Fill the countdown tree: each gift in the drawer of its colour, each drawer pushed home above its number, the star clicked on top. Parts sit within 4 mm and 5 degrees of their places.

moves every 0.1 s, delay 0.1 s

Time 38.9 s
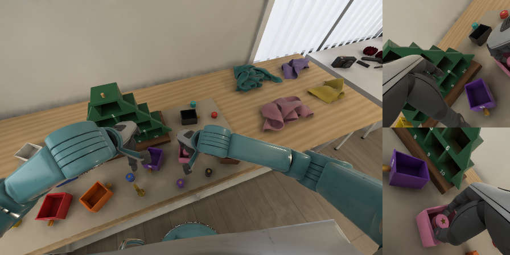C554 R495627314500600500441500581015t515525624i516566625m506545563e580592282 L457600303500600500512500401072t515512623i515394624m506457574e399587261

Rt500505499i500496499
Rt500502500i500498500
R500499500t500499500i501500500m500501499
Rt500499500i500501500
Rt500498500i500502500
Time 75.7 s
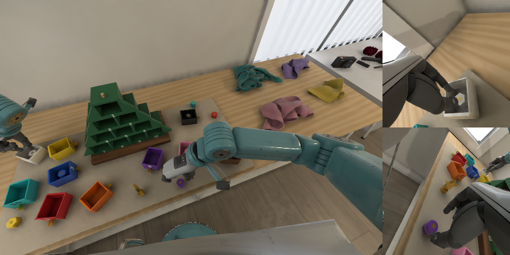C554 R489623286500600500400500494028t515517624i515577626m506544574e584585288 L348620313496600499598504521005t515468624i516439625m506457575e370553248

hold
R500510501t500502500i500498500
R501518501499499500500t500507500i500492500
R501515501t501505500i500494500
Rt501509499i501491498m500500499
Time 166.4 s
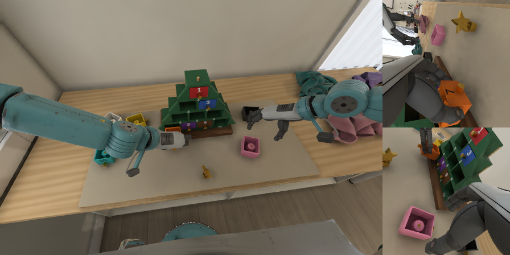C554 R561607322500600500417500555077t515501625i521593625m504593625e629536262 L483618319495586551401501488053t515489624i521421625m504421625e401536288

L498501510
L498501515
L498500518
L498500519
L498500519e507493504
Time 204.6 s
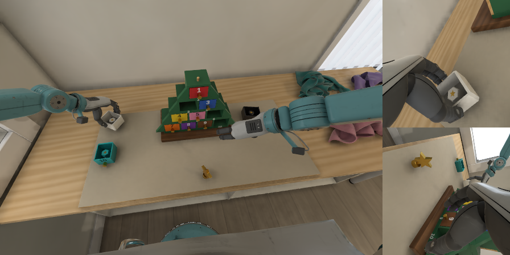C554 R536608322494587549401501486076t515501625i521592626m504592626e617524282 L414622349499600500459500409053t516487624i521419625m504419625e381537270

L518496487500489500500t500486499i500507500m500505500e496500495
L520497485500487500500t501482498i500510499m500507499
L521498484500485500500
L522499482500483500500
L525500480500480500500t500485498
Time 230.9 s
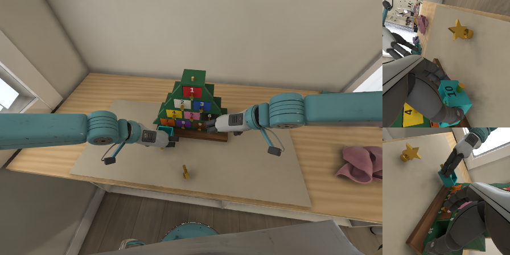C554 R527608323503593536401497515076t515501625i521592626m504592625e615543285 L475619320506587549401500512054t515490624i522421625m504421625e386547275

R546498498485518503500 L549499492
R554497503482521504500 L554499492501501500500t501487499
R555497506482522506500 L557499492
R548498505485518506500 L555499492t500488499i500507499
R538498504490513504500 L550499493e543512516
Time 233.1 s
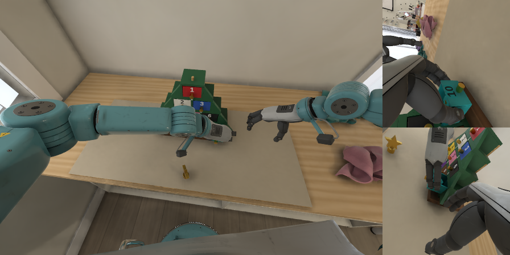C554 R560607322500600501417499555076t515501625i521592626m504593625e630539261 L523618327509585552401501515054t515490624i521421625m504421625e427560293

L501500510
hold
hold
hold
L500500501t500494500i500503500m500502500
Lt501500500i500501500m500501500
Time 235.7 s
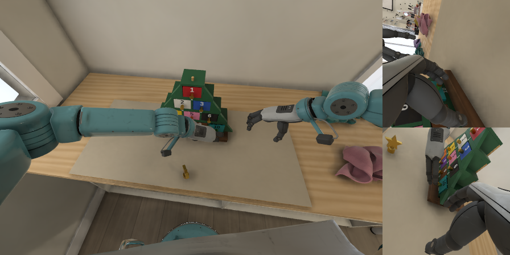C554 R560607322500600501417499555076t515501625i521592626m504593625e630539261 L511623330509585552401501515076t515499624i521408626m504408625e418558291

L499499495
L499499489
L499500491
hold
hold
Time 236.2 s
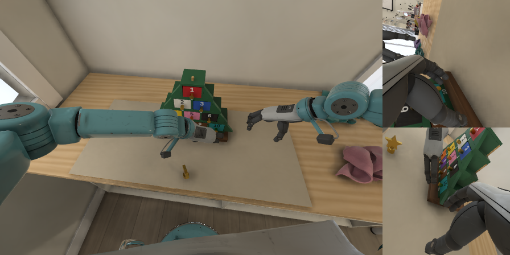C554 R560607322500600501417499555076t515501625i521592626m504593625e630539261 L511622327509585552401501515076t515499624i521408626m504408625e417560290

L495489489496496500500t500496500i500502500m500503500
L489478477490491501500t500490500i500508500m500508500
L482475463482484501500t500487500i500511500m500512500
L476479452474479500500t500488500i500511500m500512500e478494492
L473484447472477498500t500489500i500511500m500512500e474498488
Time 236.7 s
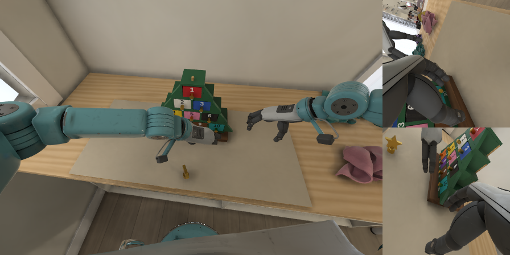C554 R560607322500600501417499555076t515501625i521592626m504593625e630539261 L505615314501594535400502498056t515488624i521417626m504418626e409558288

L474489449474478497500t500501500i500501500m500501500
L480501461480484497500t500492499i500506499m500503499
L487510475488490498500t499500500i500503500m500503500
L494509488494495499500t500497500i500505500m500505500
L498503496t500497500m500501500
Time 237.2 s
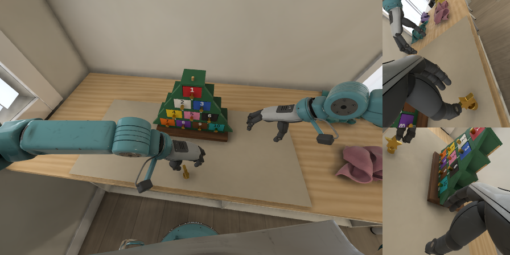C554 R560607322500600501417499555076t515501625i521592626m504593625e630539261 L495613294500600502405501469039t515480624i521426625m504426625e399561281

Lt501482497i500511498m500505499
Lt500498500i500501500m500501500
L500504500t500494499i500505499m500504499
L500519501t499502502i500501501m500503501
L500533501499501500500t500494501i500508501m500509501
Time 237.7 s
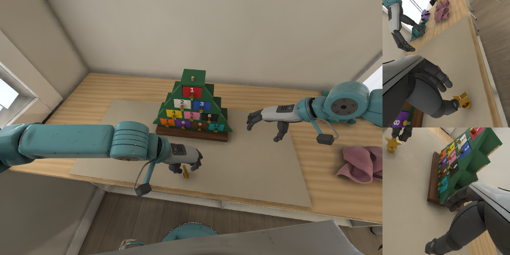C554 R560607322500600501417499555076t515501625i521592626m504593625e630539261 L494614293500600500405500468027t515473623i521432625m504430625e399562281

L500532501t500492501i500509501m500511501
L500523500t501491498i500506499m500503499
L500512500t502479493i499514495m501507497
Lt500501500i500502500m500503500
Lt500494498i500507498m500505499
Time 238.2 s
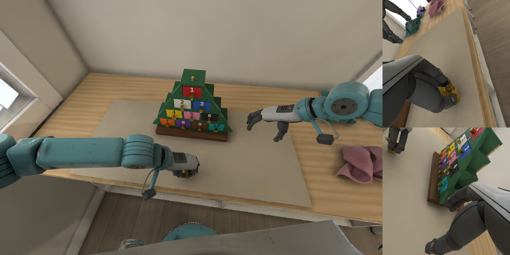C554 R560607322500600501417499555076t515501625i521592626m504593625e630539261 L494627293500600499405500469007t516463623i521442625m504439625e400569278

Lt502482493i499514495m500508497
Lt503473488i499518492m501509495
Lt503476489i499515493
Lt503478491i498514494
L500498500t502480492i497513494
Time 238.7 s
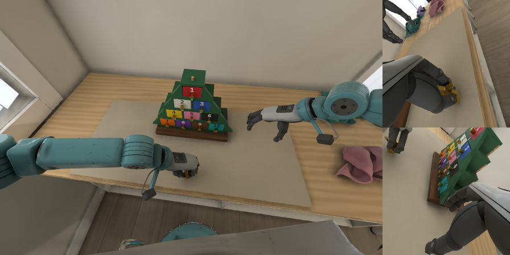C554 R560607322500600501417499555076t515501625i521592626m504593625e630539261 L494627293500600499405500469005t516462623i522444625m505440625e400569278

L500483503500497500500t502481493i498513495m500509496
L501466508501493500500t503482493i499512495e499484508
L502455517501487500500t503484494i499511495m500508496
L503450527500482500500t502485495i500511496m500507497
L504450533500478499500t502486495i500510496m500506497
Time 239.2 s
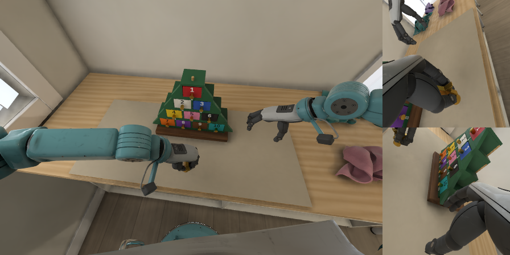C554 R560607322500600501417499555076t515501625i521592626m504593625e630539261 L495615297500600500409500459005t515463623i520444625m504441625e400563281

L505452537500476499500
L505452538501474499500t502487496m500506498
L505452539501473500500e522472518
L504453538501473500500e524469517
L505453538501474500500
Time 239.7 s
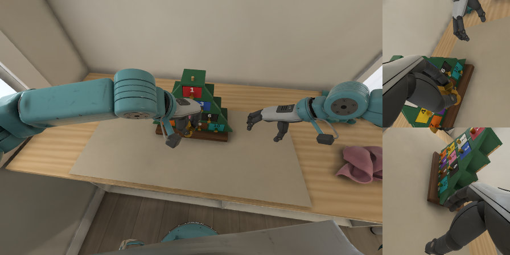C554 R560607322500600501417499555076t515501625i521592626m504593625e630539261 L497589316501600501436502423005t515463624i521444625m504442625e408551289

L505453538501475500500t502489496i499508497m501504498
L505453539502476500500t501490496
L505455537502478500500t501491497i499507498m500504498
L504460534501482500500t501490497
L503476527501488500500t502487496i500509497m500505498
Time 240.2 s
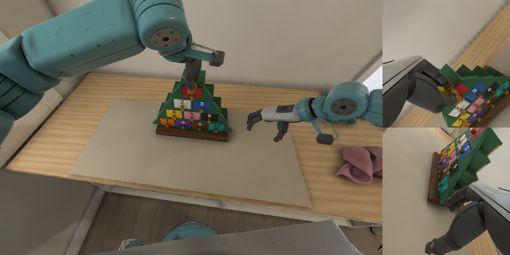C554 R560607322500600501417499555076t515501625i521592626m504593625e630539261 L500562338501600503481503402006t516463624i521443625m504442625e427533296

L502491519501493500500
L501499510501497500500t501488496i500510496
Lt501489497i499509497
L500500500501500500500t501490497i499508497
Lt501491497m500504498
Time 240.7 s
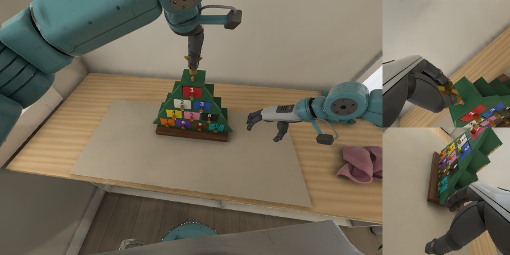C554 R560607322500600501417499555076t515501625i521592626m504593625e630539261 L500557345500600504490504401006t516463624i521444625m504442625e430531297

L499501500501500500500t501492498i499506498
L499505500502499499500t500493498m500503499
L499509500504498498500t500493498i500505498
L499509500t500494498m500502499e493504499
L500507500
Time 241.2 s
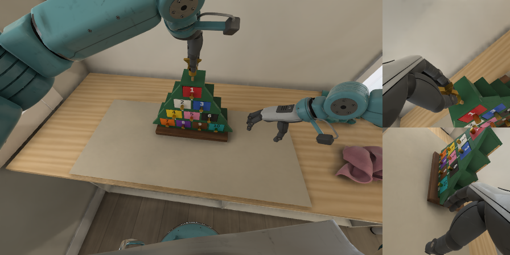C554 R560607322500600501417499555076t515501625i521592626m504593625e630539261 L500559345502600507492507401006t516464624i521443626m504442625e429533297

L500506500t500495499i499504499
L500507499t501493498i499505498
L500506500t501491497i499506498m500503499
hold
Lt501492498
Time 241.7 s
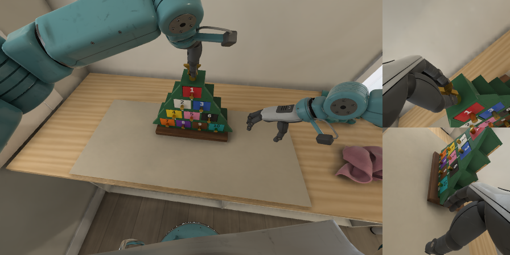C554 R560607322500600501417499555076t515501625i521592626m504593625e630539261 L500563345502600508492508401006t516464624i521443625m504442625e428534297

hold
hold
L499504500
L499508500t500494498i500505498m501502499
L500510501
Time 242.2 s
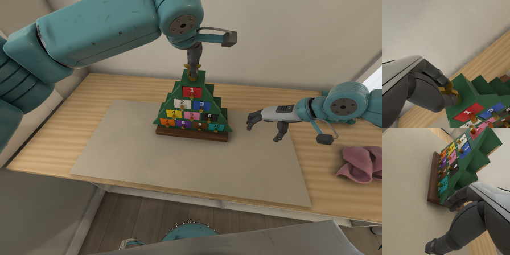C554 R560607322500600501417499555076t515501625i521592626m504593625e630539261 L500563345502600508492508401006t516464624i521443625m504443625e428534297

L500511501t499495499i500504499m500501500
L500511501t499493498i500505499
Lt500489496i500508497m500503499
hold
Lt500490497i499507497
Lt501485495i499509496m500504498
L499506500t502475490i498516493m500508497
L499502501t503469486i498520491m501510496
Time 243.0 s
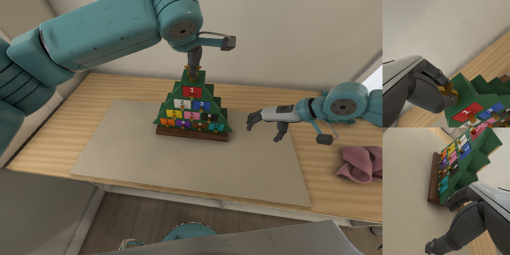C553 R560607322500600501417499555076t515501625i521592626m504593625e630539261 L500564346503600509492509401006t516464624i521444625m504443624e428535297

L499500501
L499498501t503469485
hold
L501498500
hold
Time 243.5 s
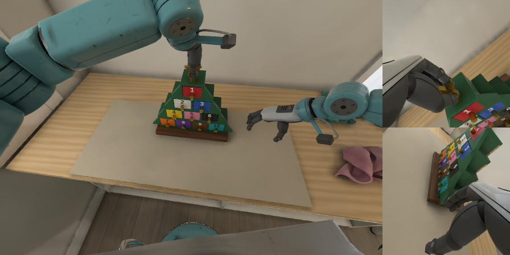C554 R560607322500600501417499555076t515501625i521592626m504593625e630539261 L500564345502600508492508401004t517464624i525445625m505444624e428535297

hold
L501499500t500483494i496511496m500504498
L501500500t501500500i500501500m500501500
Lt500501500i500499500m500499500
Lt500501500i501499500m500498500
Lt500501499i501498499m500498499
Lt500502500i501497500m500497500
Lt499508500i499489500m500491501
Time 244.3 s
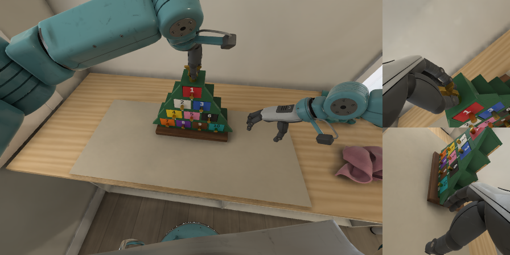C554 R560607322500600501417499555076t515501625i521592626m504593625e630539261 L500564346502600508492508401011t517467624i527442625m505441624e428535297

Lt499511500i498486500m500488501
Lt499509500i498490500
L500499500t499504500i497495500m499495500
L500492500i497499500
L500483500
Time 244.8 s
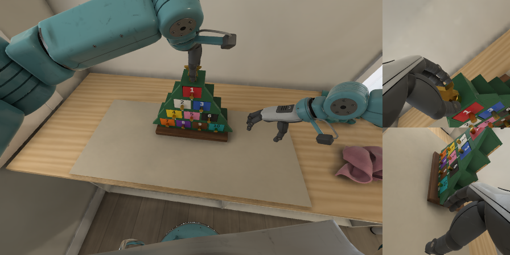C554 R560607322500600501417499555076t515501625i521592626m504593625e630539261 L500563345502600508492508401033t516477624i523429625m504430625e428535297

L500470500i498500500m500499500
L500460499e506476499
L500456497e504472497
L499457495
L499461494
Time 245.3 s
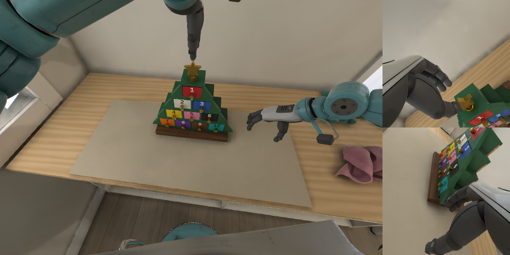C554 R560607322500600501417499555076t515501625i521592626m504593625e630539261 L500545345502600508492508401034t516478624i521429625m504428625e430525296

L499468494
L500481497
hold
L500500500
hold
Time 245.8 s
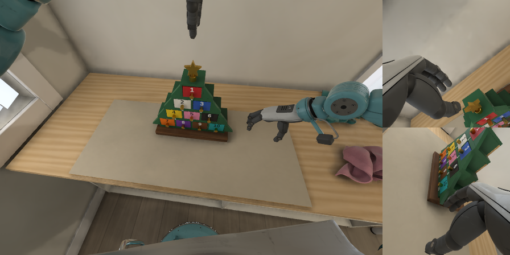C554 R560607322500600501417499555076t515501625i521592626m504593625e630539261 L500533343502600508492508401034t516478624i521429625m504428625e432517295

hold
hold
hold
hold
hold
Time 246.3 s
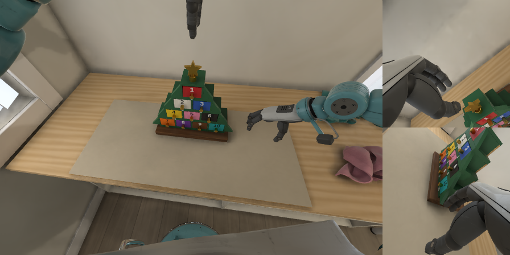C554 R560607322500600501417499555076t515501625i521592626m504593625e630539261 L500533343502600508492508401034t516478624i521429625m504428625e432517295

hold
